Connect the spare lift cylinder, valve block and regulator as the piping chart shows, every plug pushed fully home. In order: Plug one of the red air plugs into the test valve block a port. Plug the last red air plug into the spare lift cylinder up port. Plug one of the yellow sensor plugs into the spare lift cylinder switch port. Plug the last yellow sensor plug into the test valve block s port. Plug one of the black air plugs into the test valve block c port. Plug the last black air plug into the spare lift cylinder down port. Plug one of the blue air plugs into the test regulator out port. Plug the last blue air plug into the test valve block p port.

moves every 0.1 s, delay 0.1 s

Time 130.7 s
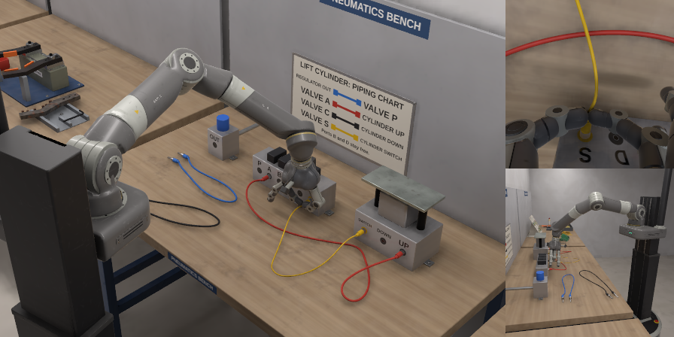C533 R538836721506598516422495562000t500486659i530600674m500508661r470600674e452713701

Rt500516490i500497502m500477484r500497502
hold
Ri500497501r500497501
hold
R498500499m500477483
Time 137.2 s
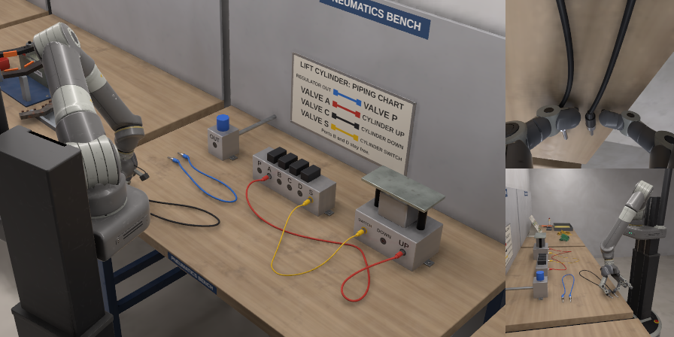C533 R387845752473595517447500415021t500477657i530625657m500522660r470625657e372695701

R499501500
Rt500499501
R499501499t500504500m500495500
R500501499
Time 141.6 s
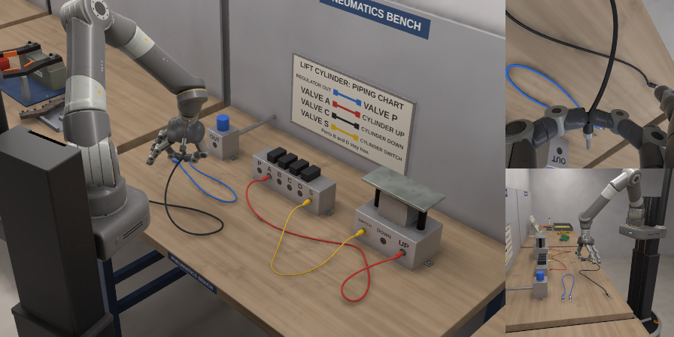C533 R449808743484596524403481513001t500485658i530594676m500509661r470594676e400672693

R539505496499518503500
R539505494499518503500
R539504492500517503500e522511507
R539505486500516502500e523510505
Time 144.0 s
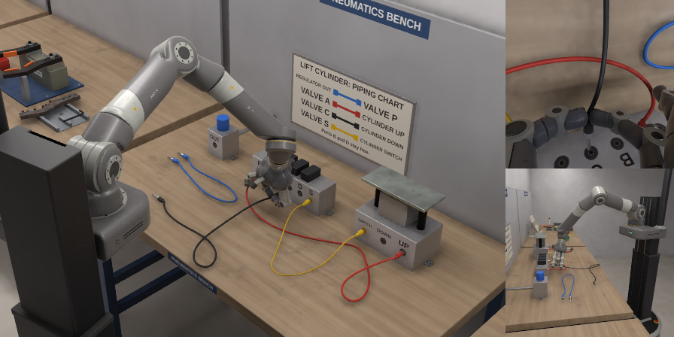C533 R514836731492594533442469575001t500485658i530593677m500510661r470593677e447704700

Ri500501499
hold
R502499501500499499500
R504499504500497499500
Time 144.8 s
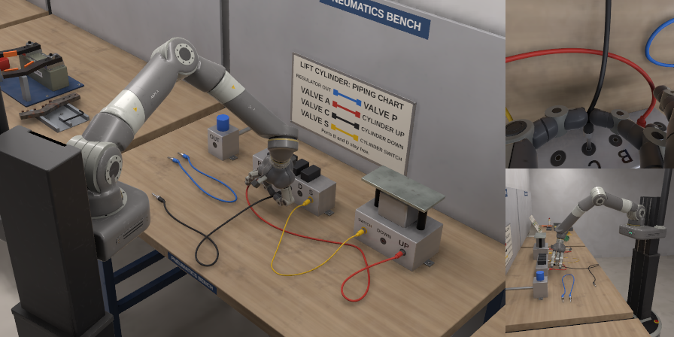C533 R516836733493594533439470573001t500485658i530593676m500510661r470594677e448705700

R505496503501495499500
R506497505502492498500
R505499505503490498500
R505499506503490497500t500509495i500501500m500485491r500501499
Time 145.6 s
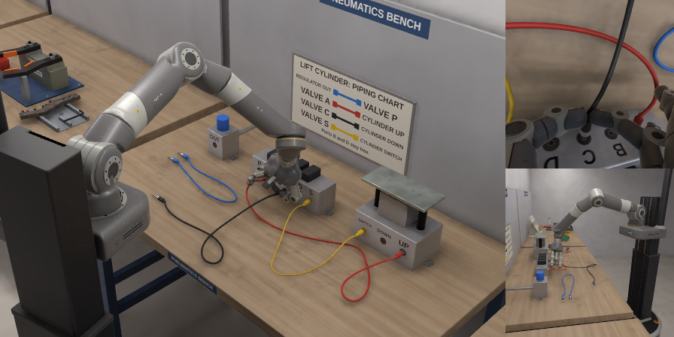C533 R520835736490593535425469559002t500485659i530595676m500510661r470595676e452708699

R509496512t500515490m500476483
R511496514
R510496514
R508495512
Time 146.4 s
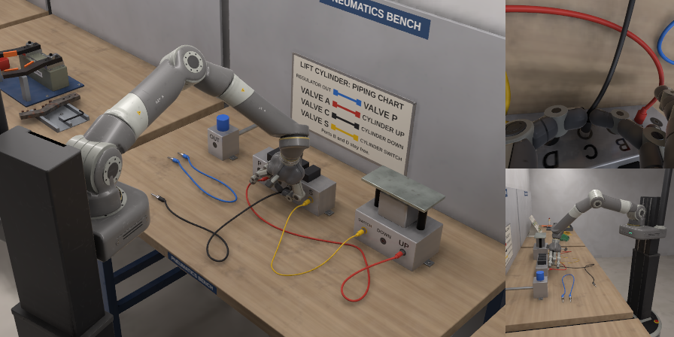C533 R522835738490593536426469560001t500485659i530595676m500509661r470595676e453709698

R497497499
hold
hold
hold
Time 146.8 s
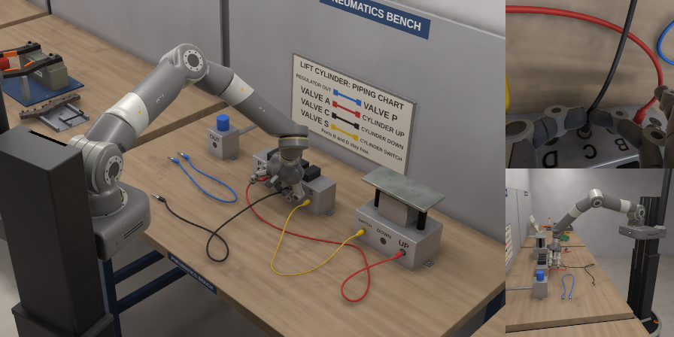C533 R522835738491593536426469559001t500484659i530595676m500509661r470595676e453708699

Rt500515491i500502499m500479485r500502499
R498498500500499500500t500507495i500513493m500490492r500512494
Rt500496499i500521487m500506497r500522487
Rt500492499i500525484m500512499r500521487
Rt500492499i500518487m500513500r500516489
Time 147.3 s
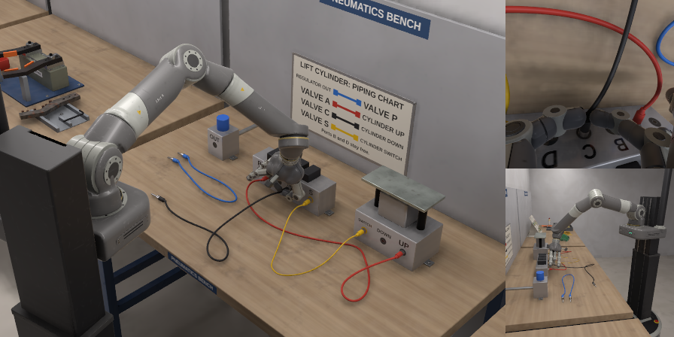C533 R522835738490593536425469559009t500481659i530615665m500514659r470614665e453708698

Rt500493499i500510492r500511492
Rt500497499m500503500
Rt500499500i500504496
Rt500501500
hold
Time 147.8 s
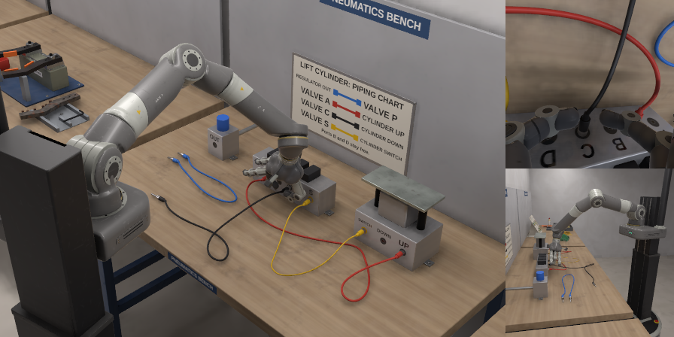C533 R522835738490593536425469559023t500476657i530622660m500522660r470623658e453708698

Ri500504496
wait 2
R500496498
R500492496
R496485491500498500500
R492479485500496500500
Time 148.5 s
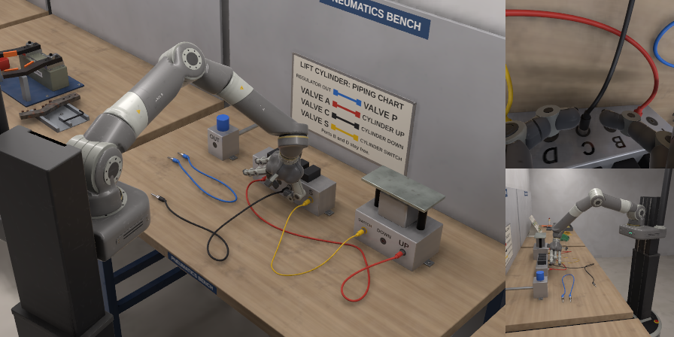C533 R522833737490593536425469559022t500476657i530622660m500522660r470623658e453707698

R485478483500493499500
R477481485500489498500e482478501
R470488492499486498500
R465495499499484498500
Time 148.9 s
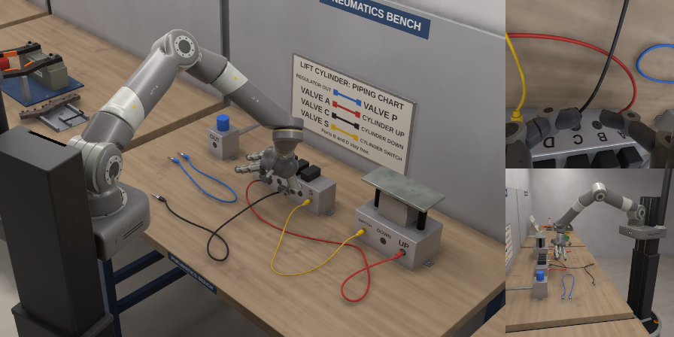C533 R515824730488593535418471550022t500476657i530622660m500522660r470623658e447697697

R464499502500483497500
R463500504500482497500
R462500504500482497500
R463500505500482497500
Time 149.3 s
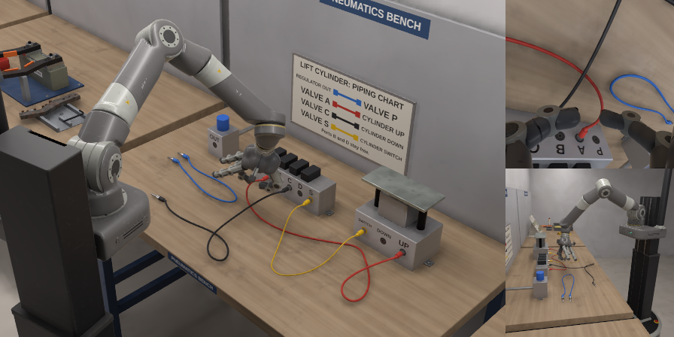C533 R499823731484594531407475527022t500476657i530622660m500522660r470623658e437692700

R463501505500482497500
R463501505500482498500e474496505
R463500504500482498500
R463500504501482497500
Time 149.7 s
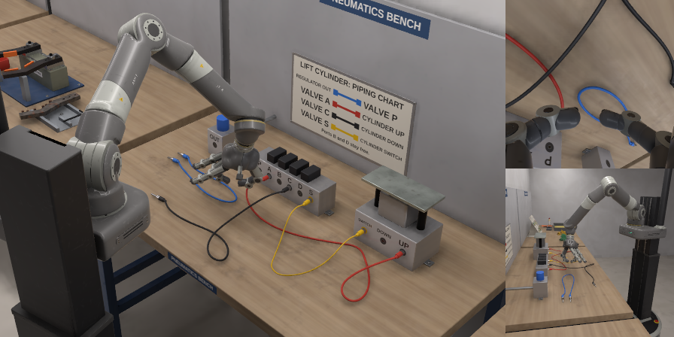C533 R480823733480594526402480497022t500476657i530622660m500522660r470623658e424688702

R462500504501482497500
R462501504501482498500
R462501505502482498500
R463501504502483498500
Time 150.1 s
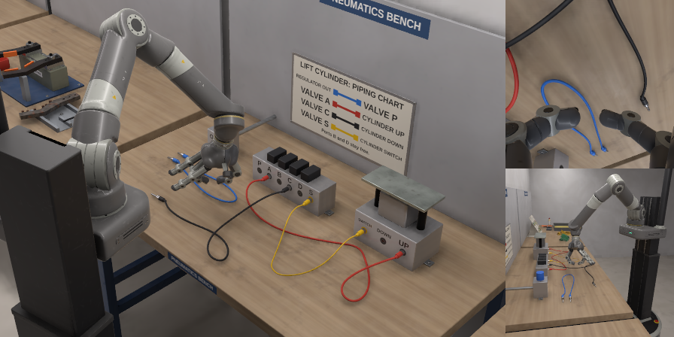C533 R464824735478595523406485469022t500476657i530622660m500522660r470623658e413685702

R463500504502483499500
R463500505502482499500e477498499
R463500504502482498500
R462501504503482498500
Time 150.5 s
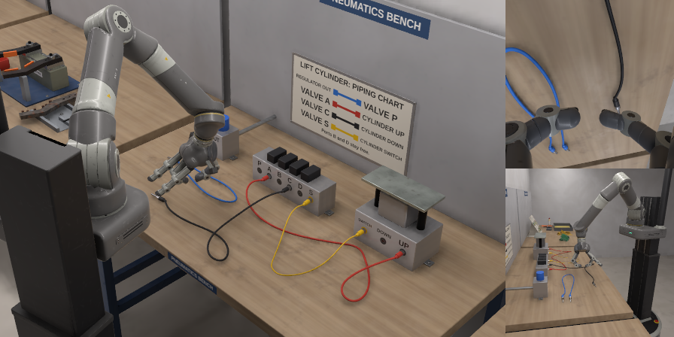C533 R447824737475595519418489445022t500476657i530622660m500522660r470623658e402683701

R465500504503483498500
R468500503502485499500
R476500503501489499500
R484500502501492499500
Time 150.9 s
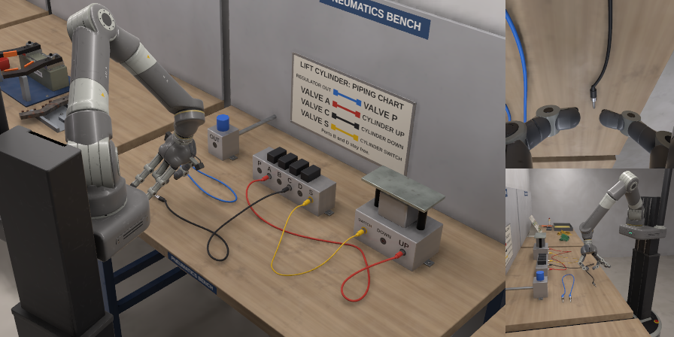C533 R432824739473595516433494426022t500476657i530622660m500522660r470623658e394681699

R492500501
hold
R500500500
hold
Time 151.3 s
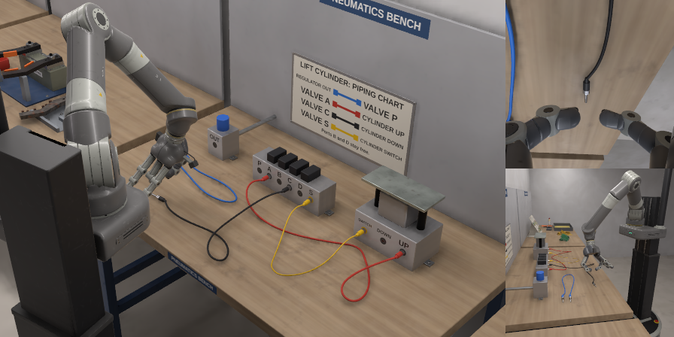C533 R429824739473595516437495422022t500476657i530622660m500522660r470623658e393681699

hold
R499505500500499500500
R499511501
R499521502e500517510
R498529502e501524513
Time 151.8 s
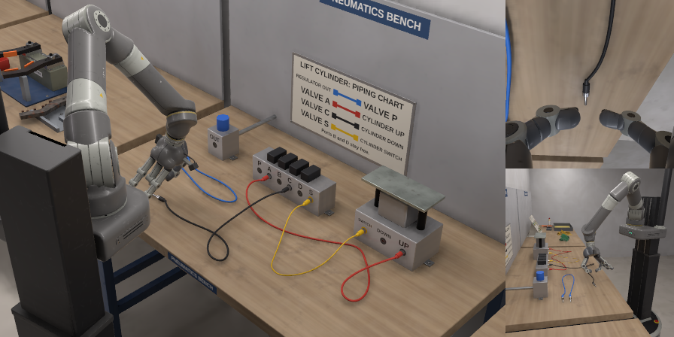C533 R428829740473595515438495422022t500476657i530622660m500522660r470623658e393685701

R498532502
R499529501
R499524500
R500519500
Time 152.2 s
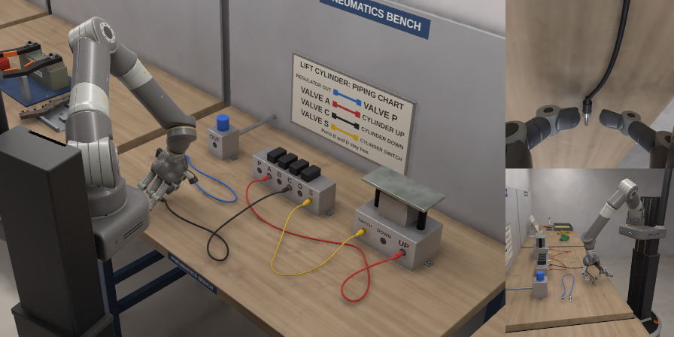C533 R428841740473595515438494422022t500476657i530622660m500522660r470623658e395693706

R500513500
R500507500
hold
hold
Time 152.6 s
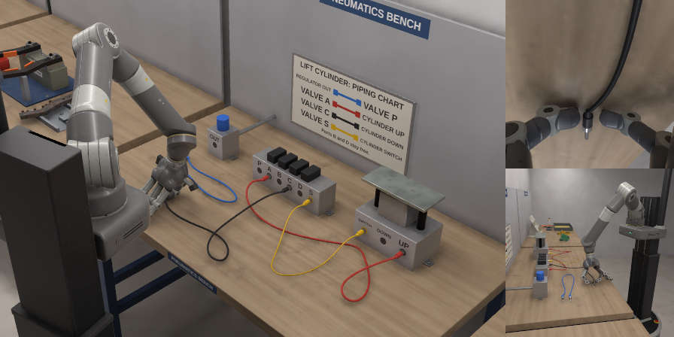C533 R428846740473595515438495422022t500476657i530622660m500522660r470623658e396698708

R501500499t500501500i500503497m500499500
R502500498t500504500m500495500
hold
R501500500t500504500m500495500
R500501500t500503500m500495500
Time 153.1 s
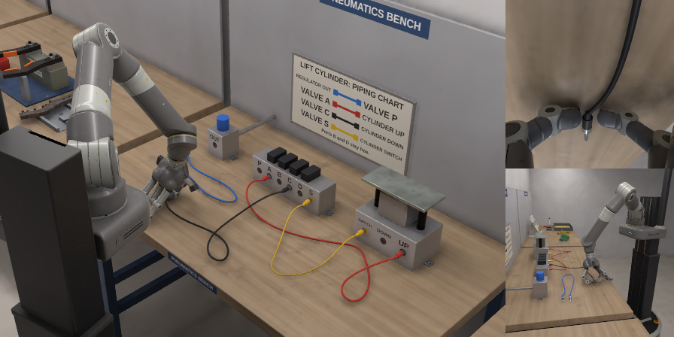C533 R428846740473595515438495422016t500479657i530621660m500519660r470623658e396698708

Rt500503500m500495500
Rt500503500m500495500
Rt500504500m500495500
Rt500504500m500495500
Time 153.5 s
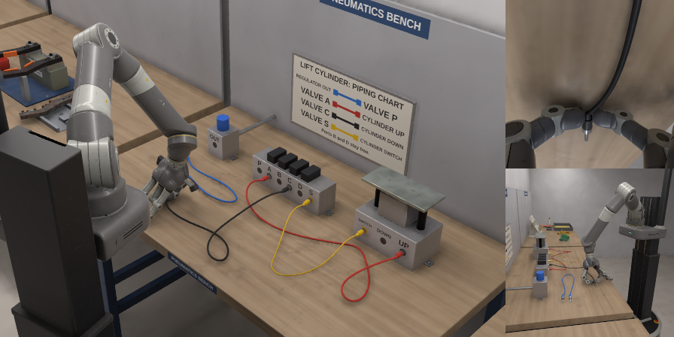C533 R428846740473595515438495422006t500482658i530621660m500512660r470623658e396698708

Rt500499500m500498500
Rt500503498i500502498m500494496r500500499
Rt500507496i500499501m500488493r500496503
Rt500510495i500495504m500485491r500493506
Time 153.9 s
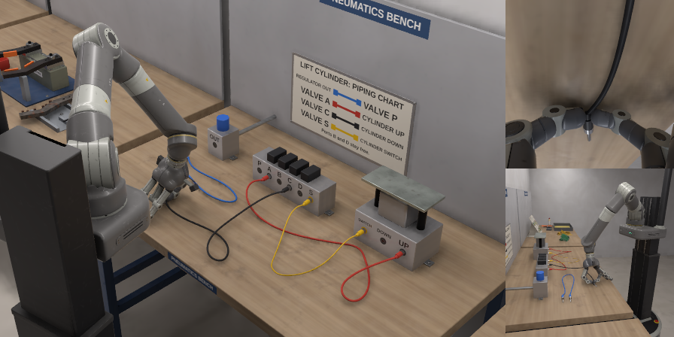C533 R428846740473595515438495422005t500483658i530621660m500511661r470623659e396698708

Ri500492506r500493505
Ri500491507m500485491r500495504
Ri500492506r500495503
Ri500492506r500493504
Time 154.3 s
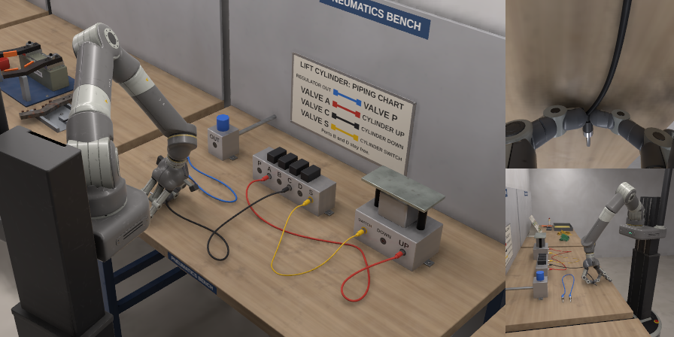C533 R428846739472595515438494422003t500484658i530619662m500510660r470612667e396698708

R501499501t500513493m500480487r500495503
R501496501t500514492i500492506m500478486r500493504
R503489500i500492506m500478485r500493504
R507481497501501500500t500514492i500492505
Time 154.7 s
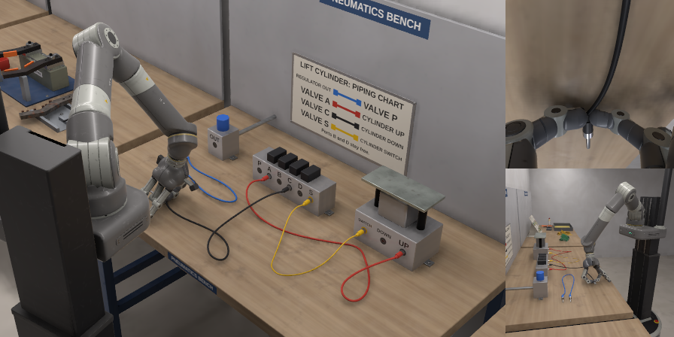C533 R428845740472595515438494422001t500485658i530615665m500510660r470606671e396697708

R513473492500503500500t500513493i500494504m500479487r500495502e502480492
R522467488500505500500t500509495i500494503m500484491r500495502e505476489
R528466484499508500500t500507496i500493504m500487493r500495502e511475488
R534470480499510501500t500509495i500495503m500485491r500496502e516477489
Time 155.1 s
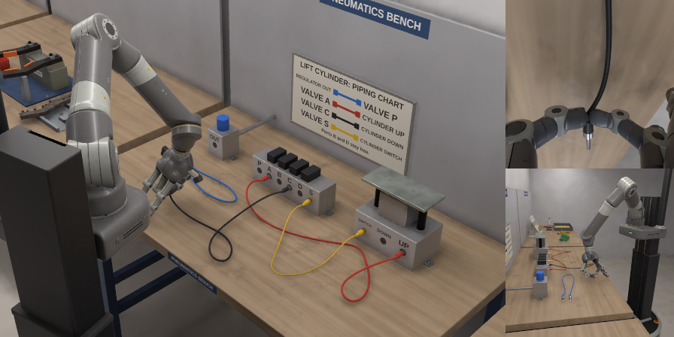C533 R434834737474595516434495425001t500485658i530606671m500510661r470598675e397689704

R539477477499511501500t500511494i500495502m500483489e520485493
R543485475498513501500t500512493i500498501m500481488r500499500
R545489474498515501500t500511493i500498501
R546491474498516501500t500508496i500496502m500487493r500498500
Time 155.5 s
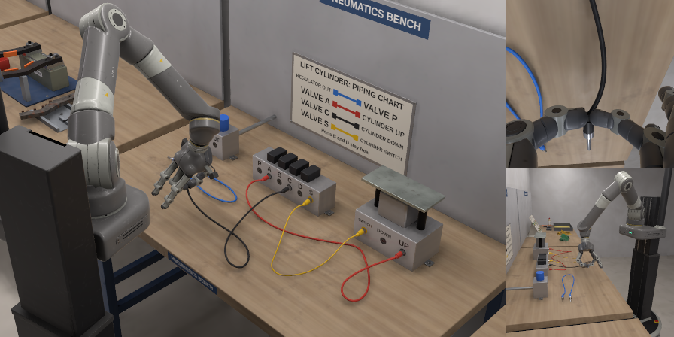C533 R453823725476595520420492440001t500485658i530599675m500510661r470594677e409681700

R546492473498516500500t500507496i500497501m500488493r500499500
R546493474498515500500e527501497
R546493474498515500500i500499500r500502500e528503497
R547494473498516501500e529504496
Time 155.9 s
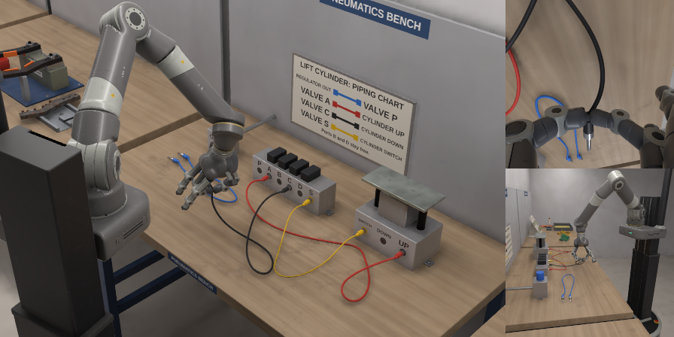C533 R474819713480595522408490461001t500485658i530596676m500510661r470593677e422680698

R547496473498516501500e531506495
R546498473499516501500i500499500m500487492e533507495
R547500473499516500500t500509495m500485491
R547502473499516500500t500508495m500487492r500499500
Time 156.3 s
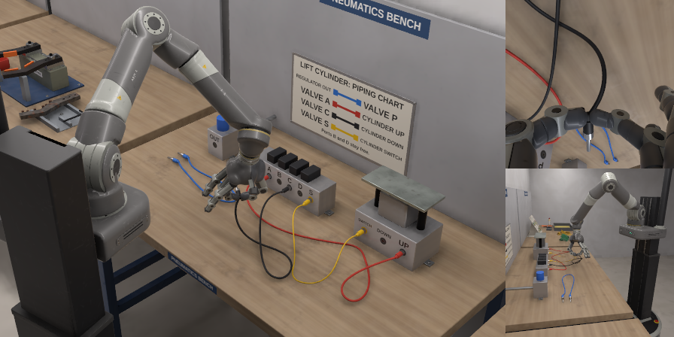C533 R494818702484596525402488485001t500485658i530594676m500510661r470595677e437684695

R547502474499516501500t500509495m500485491
R547502473499516501500t500511494m500483490
R547502473499515501500t500512493m500481488r500501499
R546503473499515501500t500513492m500479486e532516488
